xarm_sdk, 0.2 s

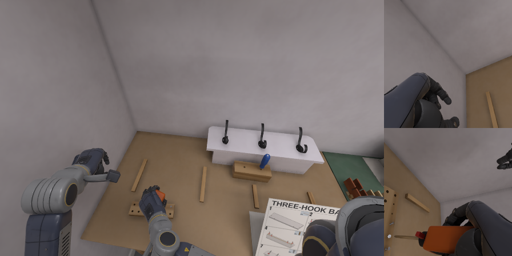R 386 70 1051, 57 -26 -78, 68 68 27, 35, tips 2 18 123, 22 66 125, 6 70 124, -12 63 121, -27 67 109. L 460 213 1215, 26 0 -97, -97 -1 -26, 13, tips 15 -27 124, 15 -67 126, 6 -43 74, -10 -41 66, -22 -39 60. Base. Camera 113 -15 1708, 69 -14 -71, -20 -98 0
right.set_servo_cartesian([385.8, 70.3, 1050.6, 160.7, 34.7, 123.6])
right.set_gripper_position(308)
right.move_thumb(2.2, 18.4, 123.2)
right.move_index(22.5, 66.3, 124.6)
right.move_middle(5.5, 70.1, 124.4)
right.move_ring(-12.1, 63.2, 120.9)
right.move_little(-27.1, 67.4, 109.4)
left.set_servo_cartesian([460.2, 213.3, 1215.3, -164.9, -0.2, -89.7])
left.set_gripper_position(119)
left.move_thumb(15.2, -26.6, 124.4)
left.move_index(15.2, -66.6, 125.6)
left.move_middle(6.5, -43.4, 74.0)
left.move_ring(-10.1, -40.6, 66.3)
left.move_little(-21.6, -38.9, 59.7)
base.move(0.0, 0.0, 0.0)

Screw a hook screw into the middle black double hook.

right.set_servo_cartesian([386.0, 71.7, 1048.2, 160.6, 35.2, 123.0])
right.set_gripper_position(176)
right.move_thumb(8.3, 58.5, 110.0)
right.move_index(20.3, 49.6, 119.0)
right.move_middle(4.8, 58.2, 119.8)
right.move_ring(-12.0, 61.8, 120.3)
right.move_little(-26.9, 66.3, 109.4)
left.set_servo_cartesian([459.9, 213.3, 1215.4, -164.9, -0.1, -89.7])
left.set_gripper_position(120)
left.move_thumb(15.3, -26.5, 124.4)
left.move_index(15.1, -66.4, 125.5)
left.move_middle(6.4, -43.5, 74.0)
left.move_ring(-10.1, -40.7, 66.4)
left.move_little(-21.4, -38.8, 59.7)
base.move(0.0, -0.1, 0.0)
